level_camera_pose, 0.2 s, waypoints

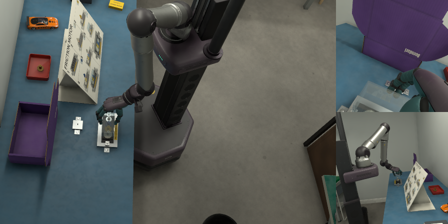R 65 1629 834, -10 94 -33, -99 -12 -2, 47, tips 14 16 125, 24 78 125, 7 78 125, -10 43 56, -22 41 51. Base. Camera 1730, 17 86 48, 98 -20 0
R516907459490594467401488498047t500500500i500500500m500500500r500500500l500500500 B500500500

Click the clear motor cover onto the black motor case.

R517916460490594467401488498032t504535490i498481496m499482495l501498502
